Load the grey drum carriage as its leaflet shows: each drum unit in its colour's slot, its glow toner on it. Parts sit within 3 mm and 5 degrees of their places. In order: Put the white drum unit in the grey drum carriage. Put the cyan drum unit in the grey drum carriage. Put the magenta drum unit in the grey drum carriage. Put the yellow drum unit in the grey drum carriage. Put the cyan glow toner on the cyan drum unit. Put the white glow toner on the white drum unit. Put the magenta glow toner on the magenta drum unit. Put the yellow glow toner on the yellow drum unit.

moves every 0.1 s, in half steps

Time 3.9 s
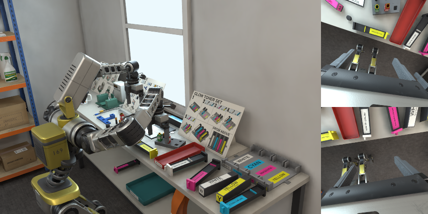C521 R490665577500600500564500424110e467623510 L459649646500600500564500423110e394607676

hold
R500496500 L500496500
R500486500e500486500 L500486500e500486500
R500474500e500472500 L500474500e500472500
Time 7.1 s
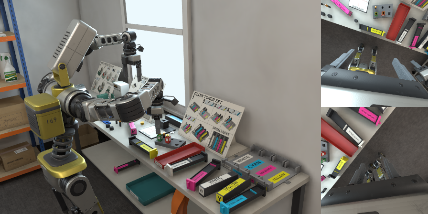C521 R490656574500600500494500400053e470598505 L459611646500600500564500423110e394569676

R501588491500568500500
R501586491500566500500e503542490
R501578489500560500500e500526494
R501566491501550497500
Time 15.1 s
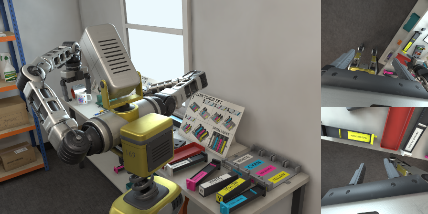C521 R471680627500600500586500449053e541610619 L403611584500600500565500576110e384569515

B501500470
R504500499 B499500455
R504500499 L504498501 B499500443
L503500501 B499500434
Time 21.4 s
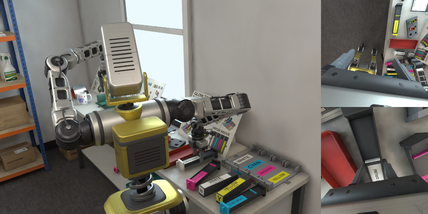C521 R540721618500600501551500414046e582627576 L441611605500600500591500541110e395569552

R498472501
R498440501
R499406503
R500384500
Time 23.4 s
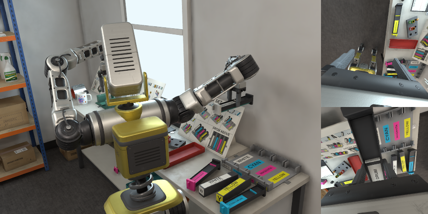C521 R586645619499600500555500417046e580579548 L441611606500600500591500541110e395569552

R579584502
R547610503499498498500
R520624502
R504626501
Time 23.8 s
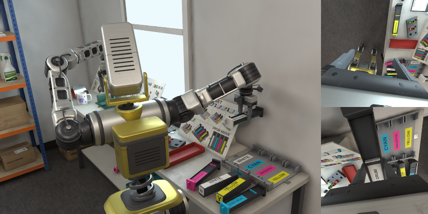C521 R600665619500600500557500418046e584588553 L441611606500600500591500541110e395569552

R500628500500498500500
R500624500
R500614500499498503500
R497598499497500503500
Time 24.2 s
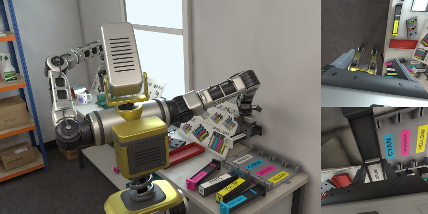C521 R600694620499600500558500418046e586599562 L441611606500600500591500541110e395569552

R497574499497500503500
R499550498497500503500
R500524500
hold
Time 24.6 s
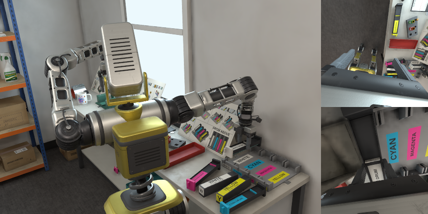C521 R600707619496600497558500418046e586606567 L441611606500600500591500541110e395569552

R500498500
hold
R499500498
R499508496
R501516496
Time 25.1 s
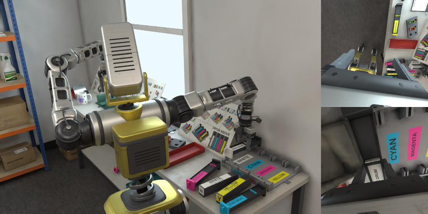C521 R600708619496600498558500418046e586607567 L441611606500600500591500541110e395569552

R501518496
R499516498
R503510503
R506506504
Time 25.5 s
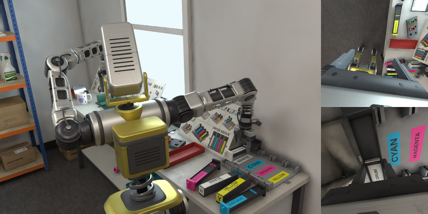C521 R600711619496600498557500418046e585609569 L441611606500600500591500541110e395569552

R503510501502500499500
R500516500503500497500
R499520498502500495500
R497522499502498495500
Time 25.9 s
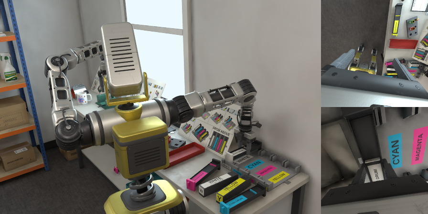C521 R601715619498600499558500418046e585610570 L441611606500600500591500541110e395569552

R497522499503500497500
R497520499
R499516498
R500512500
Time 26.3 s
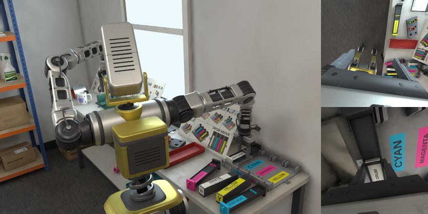C521 R600720619500600500558500418046e585612571 L441611606500600500591500541110e395569552

R500506500
R498504501500500500500
hold
hold
R498506501500500500513
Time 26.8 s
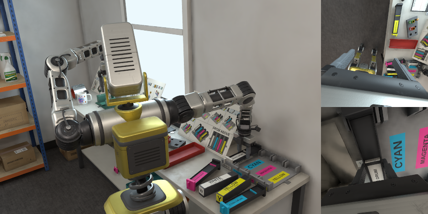C521 R600720619500600500558500418048e585613571 L441611605500600500591500541110e395569552

hold
hold
hold
R499494498
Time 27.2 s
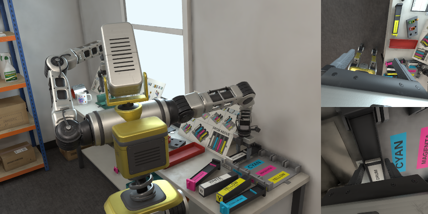C521 R600721619500600500558500418059e585613572 L441611605500600500591500541110e395569552

R500472500
R500446500
R498414501
R490394497500496500500
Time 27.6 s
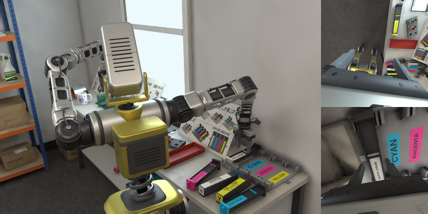C521 R600710619500600500558500418059e585606567 L441611606500600500591500541110e395569552

R461400492500488500500
R427420485498478501500
R402448481498470501500e495456468
R388468477498464501496e496470476
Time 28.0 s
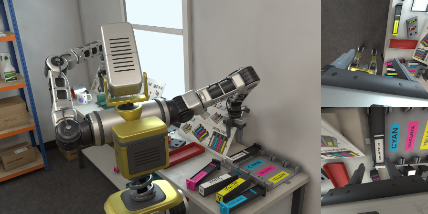C521 R584692616501600500571500430059e585593559 L441611605500600500591500541110e395569552

R382478475501462502500
R380478476501464502500
R380478476498464501500
R382478475498462501500
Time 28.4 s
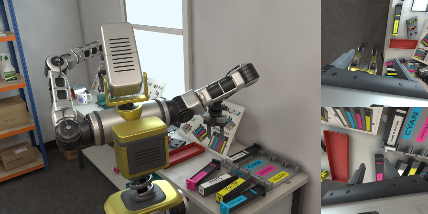C521 R558687611501600500588499452055e584589558 L441611605500600500591500541110e395569552

R382480475499462503500
R384480476499464503500
R394480479500468500500
R409482482500472500500
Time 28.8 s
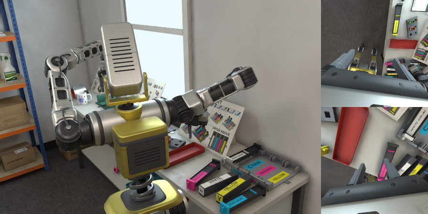C521 R535682606501600501597499476055e584594563 L441611606500600500591500541110e395569552

R432488485500478500500
R452492491499486503500
R475496494499492503500
hold
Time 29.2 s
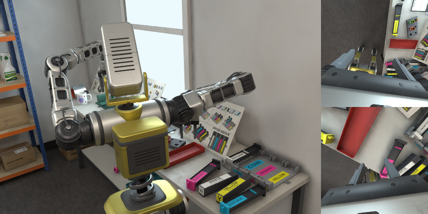C521 R526680604500600500599500486055e584601569 L441611606500600500591500541110e395569552

R500500500500500500500
hold
hold
B500500495
B500500485
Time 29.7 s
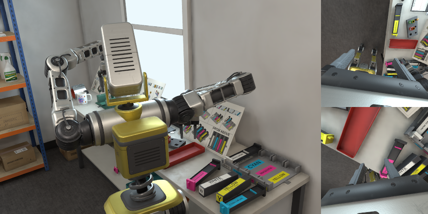C521 R526680604500600500599500485055e584601568 L441611606500600500591500541110e395569552

B500500473
B500500463
L503500501 B500500453
B500500444
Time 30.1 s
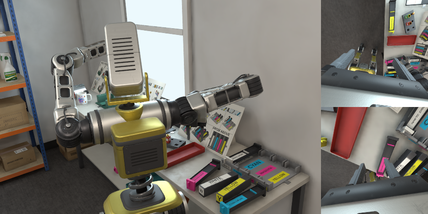C521 R536680598500600500597500475055e590601556 L452611608500600500595500531110e400569560

R502500499 L502500499 B500500437
B500500431
R501500497 L502500499 B500500425
B500500422
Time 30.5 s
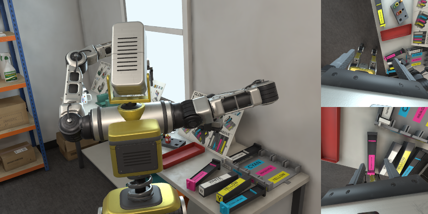C521 R551680585500600500591500458055e597601530 L470611610500600500599500514110e412569573

B500500420
B500500419
B500500420
B500500423
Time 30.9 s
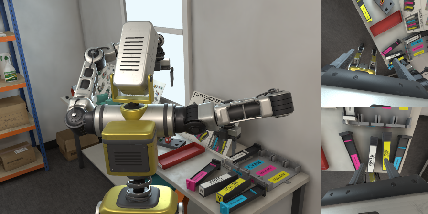C521 R568680560500600500576500436055e598601500 L497611606500600500599500487110e429569585

B500500428
B500500434
B500500440
B500500448
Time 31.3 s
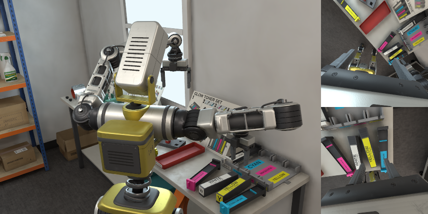C521 R576680542500600500564500423055e594601474 L514611600500600500595500469110e445569592

L498500501 B500500458
R499500503 B500500468
B500500478
B500500489
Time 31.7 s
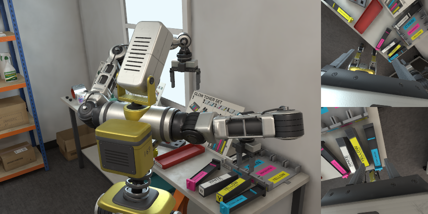C521 R579680529500600500554500416055e590601462 L525611594500600500591500458110e453569594

R501500502 L498500501
hold
hold
hold
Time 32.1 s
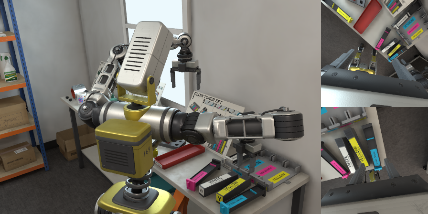C521 R579680529500600500553500415055e590601461 L525611594500600500590500457110e454569594

R498520501
R497544503500498500500
R499568504
R499582504500498500500
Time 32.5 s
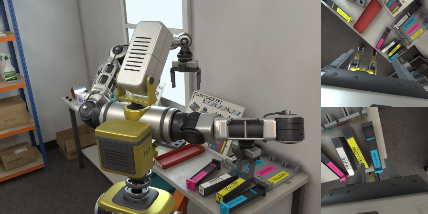C521 R579687529500600500554500416055e592606464 L525611594500600500590500457110e454569594

R499582503500498500500
R500570500
R500552500
R500536500
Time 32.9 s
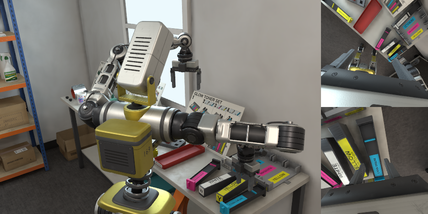C521 R579704530500600500555500416055e594616467 L525611594500600500590500457110e454569594

R500520500
hold
hold
hold
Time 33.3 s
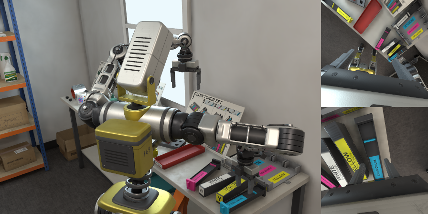C521 R579707530500600500555500416055e594618468 L525611594500600500590500457110e454569594

R500518500
R500538500
R500552500
R501554502
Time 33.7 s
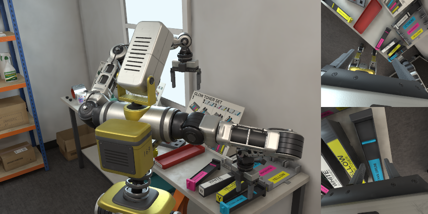C521 R579715530500600500555500416055e595623469 L525611594500600500590500457110e454569594

R500548500
R500534500
R500520500
hold
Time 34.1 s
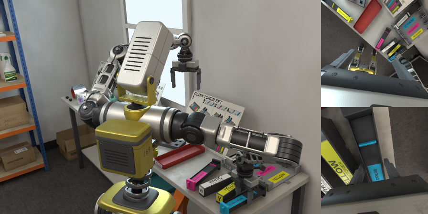C521 R579721530500600500555500416055e594628470 L525611594500600500590500457110e454569594

R500502500
R500500500500500500460
R500500500500500500460
R500500500500500500460
R500500500500500500490
R500500500500500500490
R500500500500500500490
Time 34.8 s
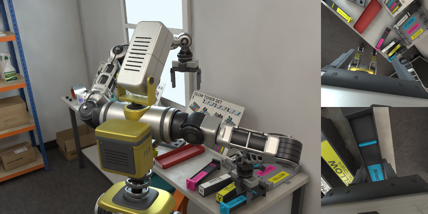C521 R579721530500600500555500416046e594629470 L525611594500600500590500457110e454569594

hold
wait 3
R500472500
R500438500
R501402502
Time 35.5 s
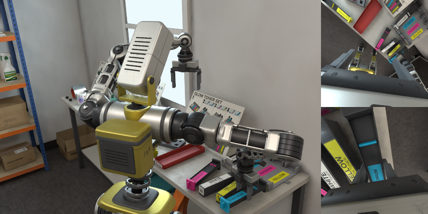C521 R579713530500600500555500416046e595624469 L525611594500600500590500457110e454569594

R502384506
R512388530
R525408561
R538446593500498500500
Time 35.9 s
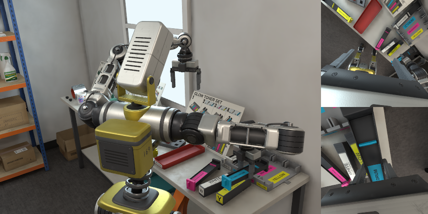C521 R582691538500600500555500416046e595617468 L525611593500600500590500457110e454569594

R547480613
R550498620502498499500e505610602
R550500622502498499500e498582613
R550500622
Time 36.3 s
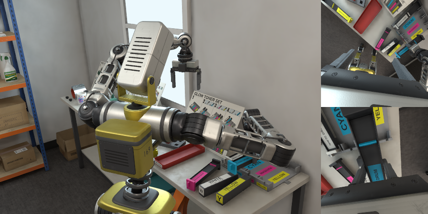C521 R593690563499600500556500417046e596639488 L525611594500600500590500457110e454569594

R550500622501498497500
R552500622501498497500
R552498620501498497500
R546504609501498497500
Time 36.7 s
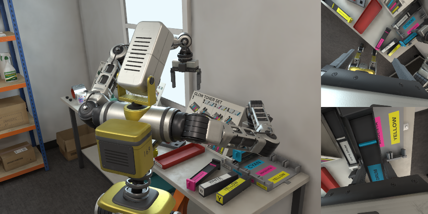C521 R604690589499600500557500418046e592644515 L525611594500600500590500457110e454569594

R542512598501498497500
R535530579500498500500
R524558553499500503500
R514576527497500503500
